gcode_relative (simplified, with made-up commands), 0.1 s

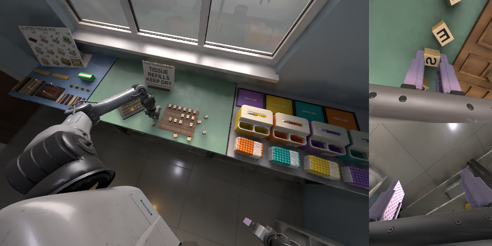R 280 -369 887, 0 0 -100, 0 100 0, 94. L 343 493 822, 0 0 -100, 61 -79 0, 23. Base. Head 45 66. Camera 202 42 1652, 29 29 -91, 71 -71 0

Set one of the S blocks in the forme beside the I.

T2 G91 G1 X0.0 Y0.0 Z11.5 A0.0 B0.0 C0.0 S0.0
